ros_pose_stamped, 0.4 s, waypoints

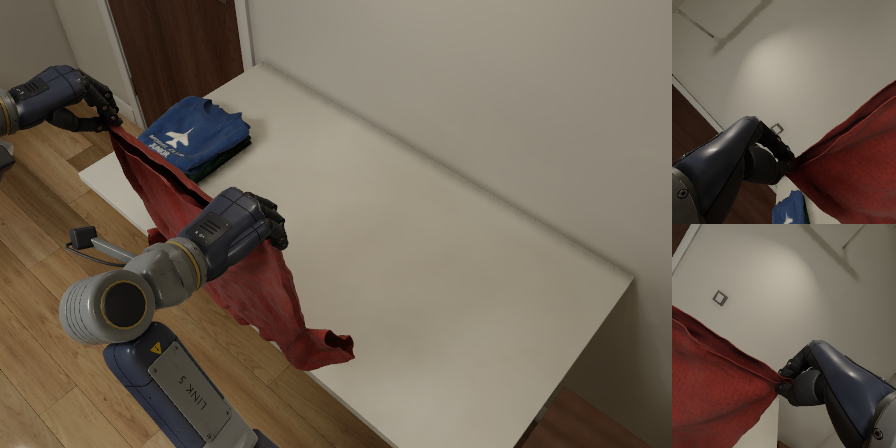R 490 -163 1307, 57 5 -82, 81 8 57, 0, tips 14 42 124, 22 52 126, 5 51 126, -12 47 122, -27 48 109. L 483 151 1308, 57 -4 -82, -82 5 -58, 0, tips 15 -39 125, 22 -50 126, 7 -50 127, -13 -47 122, -27 -49 109. Base. Camera 203 -560 1897, 47 43 -77, 68 -73 0
right_pose: {position: {x: 0.4899, y: -0.1634, z: 1.3069}, orientation: {x: 0.640, y: 0.707, z: 0.222, w: 0.203}}
right_gripper: {position: 0.0000}
right_thumb: {thumb_x: 0.0138, thumb_y: 0.0422, thumb_z: 0.1244}
right_index: {index_x: 0.0219, index_y: 0.0522, index_z: 0.1263}
right_middle: {middle_x: 0.0047, middle_y: 0.0512, middle_z: 0.1256}
right_ring: {ring_x: -0.0121, ring_y: 0.0471, ring_z: 0.1217}
right_little: {little_x: -0.0272, little_y: 0.0485, little_z: 0.1091}
left_pose: {position: {x: 0.4832, y: 0.1511, z: 1.3081}, orientation: {x: -0.653, y: 0.694, z: -0.222, w: 0.206}}
left_gripper: {position: 0.0000}
left_thumb: {thumb_x: 0.0149, thumb_y: -0.0395, thumb_z: 0.1245}
left_index: {index_x: 0.0217, index_y: -0.0505, index_z: 0.1257}
left_middle: {middle_x: 0.0070, middle_y: -0.0495, middle_z: 0.1265}
left_ring: {ring_x: -0.0127, ring_y: -0.0474, ring_z: 0.1219}
left_little: {little_x: -0.0271, little_y: -0.0491, little_z: 0.1094}
base: {forward: 0.0000, left: 0.0000, turn_left: 0.000}

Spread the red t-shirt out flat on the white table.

right_pose: {position: {x: 0.4921, y: -0.1642, z: 1.3062}, orientation: {x: 0.640, y: 0.707, z: 0.222, w: 0.202}}
right_thumb: {thumb_x: 0.0195, thumb_y: 0.0776, thumb_z: 0.1049}
right_index: {index_x: 0.0187, index_y: 0.0296, index_z: 0.1158}
right_middle: {middle_x: 0.0046, middle_y: 0.0403, middle_z: 0.1196}
right_ring: {ring_x: -0.0121, ring_y: 0.0472, ring_z: 0.1218}
right_little: {little_x: -0.0272, little_y: 0.0484, little_z: 0.1091}
left_pose: {position: {x: 0.4843, y: 0.1509, z: 1.3076}, orientation: {x: -0.653, y: 0.695, z: -0.221, w: 0.205}}
left_thumb: {thumb_x: 0.0200, thumb_y: -0.0749, thumb_z: 0.1057}
left_index: {index_x: 0.0188, index_y: -0.0300, index_z: 0.1158}
left_middle: {middle_x: 0.0047, middle_y: -0.0367, middle_z: 0.1195}
left_ring: {ring_x: -0.0127, ring_y: -0.0482, ring_z: 0.1219}
left_little: {little_x: -0.0275, little_y: -0.0499, little_z: 0.1094}
